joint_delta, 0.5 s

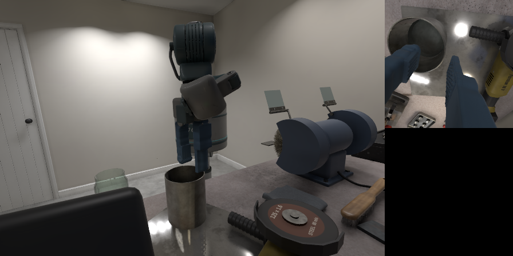R joints -16 72 37 0 71 47, 771 214 159, 0 0 -100, 51 86 0, 43. Torso joints 387. Camera 1130 323 314, -93 -31 -19, -31 95 -6

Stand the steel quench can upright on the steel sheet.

R500480491500529500547
